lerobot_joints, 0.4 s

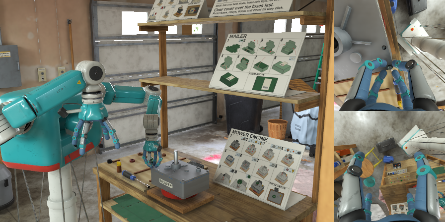R joints 73 75 -39 111 107 -113 -33, 388 -326 444, 0 1 -100, 0 100 1, 126, tips 0 -73 123, 72 0 123, 0 72 123, -72 0 123. L joints 61 63 -77 125 73 -77 164, 347 246 158, 0 0 -100, -1 -100 0, 21, tips 0 17 123, 17 0 123, 0 -17 123, -17 0 123. Torso joints 639. Base. Camera 906 -1187 751, -31 93 -21, 95 32 -2
{"right_j1.pos": 73.1, "right_j2.pos": 75.0, "right_j3.pos": -38.9, "right_j4.pos": 111.2, "right_j5.pos": 106.6, "right_j6.pos": -112.9, "right_j7.pos": -33.1, "right_grip.pos": 100, "right_thumb_x.pos": 0.0, "right_thumb_y.pos": -72.6, "right_thumb_z.pos": 123.2, "right_index_x.pos": 72.4, "right_index_y.pos": 0.0, "right_index_z.pos": 123.3, "right_middle_x.pos": 0.0, "right_middle_y.pos": 72.4, "right_middle_z.pos": 123.3, "right_ring_x.pos": -72.4, "right_ring_y.pos": 0.0, "right_ring_z.pos": 123.3, "left_j1.pos": 61.1, "left_j2.pos": 63.4, "left_j3.pos": -77.4, "left_j4.pos": 124.8, "left_j5.pos": 73.1, "left_j6.pos": -77.3, "left_j7.pos": 164.5, "left_grip.pos": 16, "left_thumb_x.pos": 0.0, "left_thumb_y.pos": 17.0, "left_thumb_z.pos": 123.0, "left_index_x.pos": 16.7, "left_index_y.pos": 0.0, "left_index_z.pos": 123.0, "left_middle_x.pos": 0.0, "left_middle_y.pos": -17.0, "left_middle_z.pos": 123.0, "left_ring_x.pos": -16.6, "left_ring_y.pos": 0.0, "left_ring_z.pos": 123.0, "t1.pos": 638.7, "forward.pos": 0.0, "left.pos": 0.0, "turn_left.pos": 0.0}

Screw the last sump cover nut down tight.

{"right_j1.pos": 73.1, "right_j2.pos": 75.0, "right_j3.pos": -38.9, "right_j4.pos": 111.2, "right_j5.pos": 106.6, "right_j6.pos": -112.9, "right_j7.pos": -33.1, "right_grip.pos": 100, "right_thumb_x.pos": 0.0, "right_thumb_y.pos": -72.5, "right_thumb_z.pos": 123.2, "right_index_x.pos": 72.3, "right_index_y.pos": 0.0, "right_index_z.pos": 123.3, "right_middle_x.pos": 0.0, "right_middle_y.pos": 72.3, "right_middle_z.pos": 123.3, "right_ring_x.pos": -72.3, "right_ring_y.pos": 0.0, "right_ring_z.pos": 123.3, "left_j1.pos": 61.2, "left_j2.pos": 63.4, "left_j3.pos": -77.4, "left_j4.pos": 124.8, "left_j5.pos": 73.0, "left_j6.pos": -77.3, "left_j7.pos": 164.4, "left_grip.pos": 6, "left_thumb_x.pos": 0.0, "left_thumb_y.pos": 8.7, "left_thumb_z.pos": 123.1, "left_index_x.pos": 9.2, "left_index_y.pos": 0.0, "left_index_z.pos": 123.3, "left_middle_x.pos": 0.0, "left_middle_y.pos": -9.4, "left_middle_z.pos": 123.3, "left_ring_x.pos": -9.0, "left_ring_y.pos": 0.0, "left_ring_z.pos": 123.3, "t1.pos": 638.7, "forward.pos": 0.0, "left.pos": 0.2, "turn_left.pos": 0.0}
